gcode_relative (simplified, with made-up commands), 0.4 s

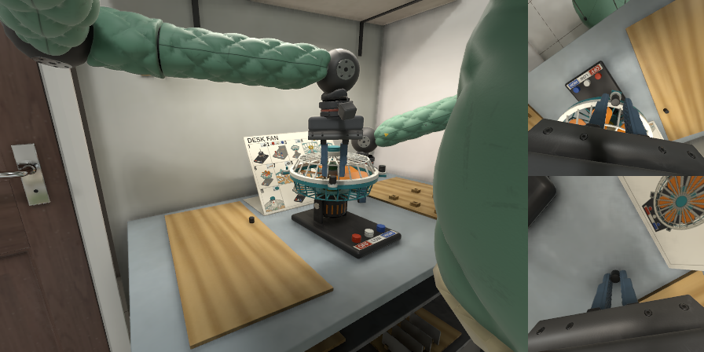R 783 -310 817, 0 0 -100, 98 -19 0, 15. L 550 -48 998, 0 0 -100, 50 86 0, 26. Base. Camera 66 250 1139, 93 -26 -26, -28 -96 -3

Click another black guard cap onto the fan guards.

T1 G91 G1 X0.0 Y0.0 Z0.0 A0.0 B0.0 C0.0 S0.4
T2 G91 G1 X0.0 Y0.0 Z0.0 A0.0 B0.0 C0.0 S3.0
